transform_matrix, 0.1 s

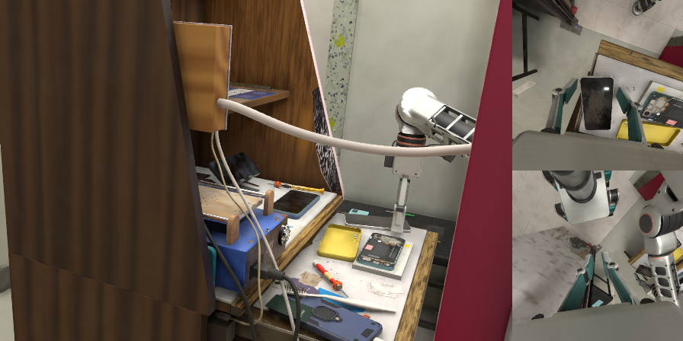R 316 50 311, 0 -1 -100, 0 100 -1, 20. L 609 285 -26, 0 0 -100, -68 73 0, 88. Camera -190 1132 387, 84 -47 -28, -47 -88 7
right matrix: -1.000 -0.002 0.003 0.316 -0.002 1.000 -0.011 0.050 -0.003 -0.011 -1.000 0.311; gripper: 0.020
left matrix: -0.731 -0.683 0.000 0.609 -0.683 0.731 -0.001 0.285 0.000 -0.001 -1.000 -0.026; gripper: 0.088

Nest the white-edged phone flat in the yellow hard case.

left matrix: -0.731 -0.683 0.002 0.601 -0.683 0.731 0.000 0.295 -0.001 -0.001 -1.000 -0.026; gripper: 0.085
